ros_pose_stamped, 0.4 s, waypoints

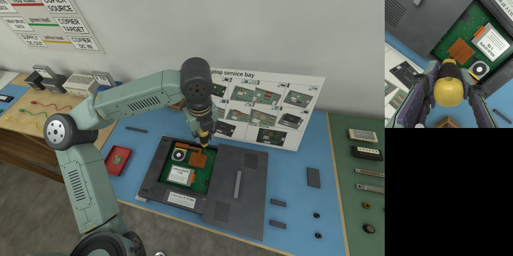R 619 -122 1061, 0 0 -100, -66 75 0, 31. Base. Camera 342 -226 1562, 50 25 -83, 28 -95 -12
pose: {position: {x: 0.6186, y: -0.1216, z: 1.0611}, orientation: {x: 0.351, y: -0.936, z: 0.000, w: 0.000}}
gripper: {position: 0.0306}
base: {forward: 0.0000, left: 0.0000, turn_left: 0.000}

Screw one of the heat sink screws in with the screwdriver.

pose: {position: {x: 0.6223, y: -0.1207, z: 1.0611}, orientation: {x: 0.726, y: -0.688, z: 0.000, w: 0.000}}
gripper: {position: 0.0004}
base: {forward: 0.0001, left: 0.0000, turn_left: 0.000}
